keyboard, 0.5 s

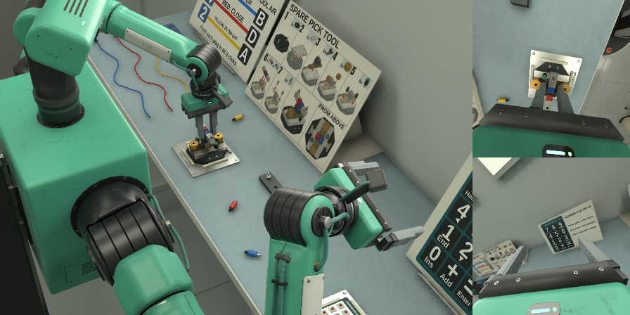R 216 765 815, 72 40 57, 46 34 -82, 110. L -101 1161 1505, 0 100 0, -90 0 -44, 24. Base. Camera 2125, -1 64 77, 100 2 0

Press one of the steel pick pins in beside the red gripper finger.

L> d36 r30 s28 k6 q10 l6 z5
